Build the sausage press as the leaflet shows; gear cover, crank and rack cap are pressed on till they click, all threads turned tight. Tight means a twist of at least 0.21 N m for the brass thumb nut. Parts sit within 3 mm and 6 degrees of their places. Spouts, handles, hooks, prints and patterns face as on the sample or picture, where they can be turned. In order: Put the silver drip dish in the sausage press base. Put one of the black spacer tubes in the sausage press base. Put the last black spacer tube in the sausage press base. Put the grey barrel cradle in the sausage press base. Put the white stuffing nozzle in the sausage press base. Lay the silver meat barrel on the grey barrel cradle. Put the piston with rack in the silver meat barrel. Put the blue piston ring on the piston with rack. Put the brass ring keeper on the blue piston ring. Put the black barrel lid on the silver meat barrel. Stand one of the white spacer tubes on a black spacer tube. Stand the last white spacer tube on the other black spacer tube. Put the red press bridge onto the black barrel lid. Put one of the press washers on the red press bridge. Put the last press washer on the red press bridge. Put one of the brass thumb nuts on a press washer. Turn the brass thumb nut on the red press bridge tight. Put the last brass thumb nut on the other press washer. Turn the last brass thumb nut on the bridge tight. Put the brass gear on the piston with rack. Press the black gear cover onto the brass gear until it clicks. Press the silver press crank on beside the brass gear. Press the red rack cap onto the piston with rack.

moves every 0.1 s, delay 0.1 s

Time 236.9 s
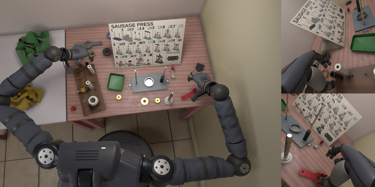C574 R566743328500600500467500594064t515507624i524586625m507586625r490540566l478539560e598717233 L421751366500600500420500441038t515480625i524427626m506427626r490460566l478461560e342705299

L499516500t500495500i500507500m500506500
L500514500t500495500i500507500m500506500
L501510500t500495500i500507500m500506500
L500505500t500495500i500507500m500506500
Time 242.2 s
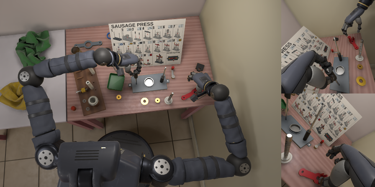C574 R566743328500600500467500594064t515507624i524586625m507586625r490540566l478539560e598717233 L490728341521594473419501441012t516469624i524443626m506441625r490457556l478458551e382693322

L499540500496500496500e495524502
L500541499e497517501
L500539499
L500532499t501487497i498509497m500504499
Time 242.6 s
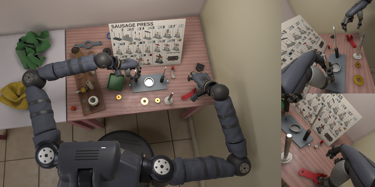C574 R566743328500600500467500594064t515507624i524586625m507586625r490540566l478539560e598717233 L490745341527590466420502441012t516469624i524443626m506441625r490457556l478458551e379704323

L500524499t501486496m500505499
L500516499t502485496i498510497
L500510499i498510496
hold
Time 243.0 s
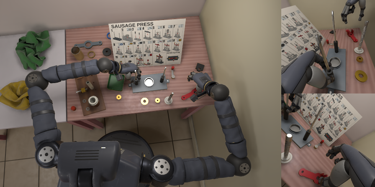C574 R566743328500600500467500594064t515507624i524586625m507586625r490540566l478539560e598717233 L490756341527590466420502441012t516468624i524443626m506441625r490457556l478458551e379709323

Li497510496
hold
hold
Lt501493498i499505498m500503499
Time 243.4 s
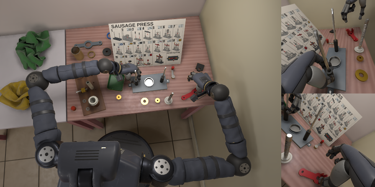C574 R566743328500600500467500594064t515507624i524586625m507586625r490540566l478539560e598717233 L490757341527590466420502441012t516468624i524443626m506441625r490457556l478458551e379710323

Lt500499500i501500500m500501500
Lt500501500i500499500m500498500
Lt500503500i500497500m500497500
Lt500504500i500496500m500496500
